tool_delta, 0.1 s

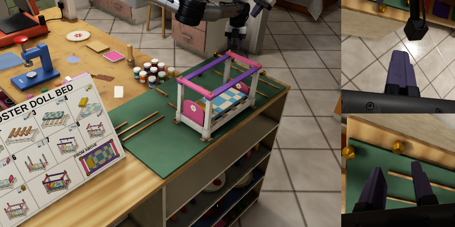R 305 723 1421, 0 100 0, 97 0 -26, 37. L 403 615 1531, -54 79 -28, -67 -21 71, 0. Base. Camera 817, 0 63 78, 100 -1 0

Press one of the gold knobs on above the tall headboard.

R500500510500500500500 L500500500500500500501 B500500500
